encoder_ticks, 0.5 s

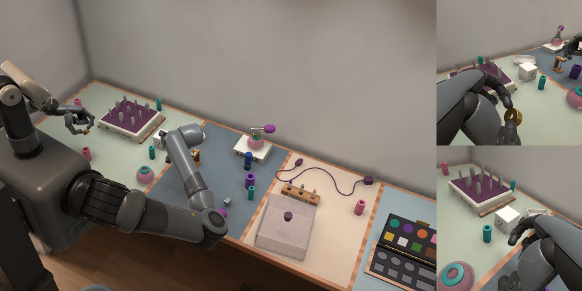R joints 36 47 -45 114 63 -60 36, 526 -29 113, -30 31 -90, 85 52 -10, 31, tips 17 14 109, 27 79 110, 6 44 75, -13 40 67. L joints -31 64 17 133 88 -48 19, 420 287 140, -7 -58 -81, -99 13 0, 10, tips 17 -27 108, 25 -62 109, 6 -45 64, -14 -43 56. Torso joints 666. Base. Camera -326 -802 1230, 61 40 -68, 56 -83 3
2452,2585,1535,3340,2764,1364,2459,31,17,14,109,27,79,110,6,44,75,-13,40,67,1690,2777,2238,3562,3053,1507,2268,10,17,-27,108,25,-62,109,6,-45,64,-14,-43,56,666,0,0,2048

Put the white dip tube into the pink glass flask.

2403,2574,1555,3353,2578,1343,2724,31,17,14,109,27,79,110,6,44,75,-13,40,67,1690,2777,2238,3562,3053,1507,2268,0,19,-38,103,24,-50,103,6,-45,63,-14,-43,56,666,0,0,2048
